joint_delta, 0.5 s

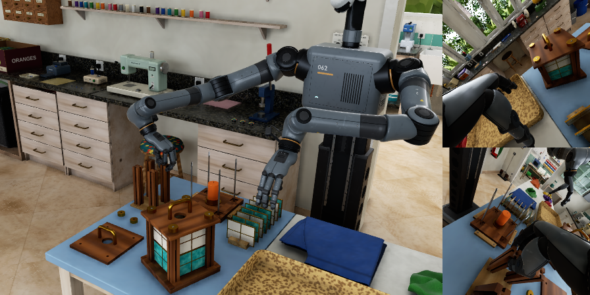R joints 29 58 -13 56 94 -99 -104, 503 -508 161, 0 -1 -100, -4 100 -1, 21, tips 17 28 123, 25 65 124, 6 65 124, -13 41 64. L joints 64 33 -59 86 -142 76 -117, 607 -20 237, 0 0 -100, -100 0 0, 96, tips 17 13 122, 29 -106 123, 6 -107 125, -18 -107 121. Torso joints 786. Base. Camera 1637 427 824, -79 -48 -37, -53 85 3

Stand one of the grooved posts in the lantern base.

R467534534584529480556485t502519494i499489497m500490496r500500495 L500501500501500500500500
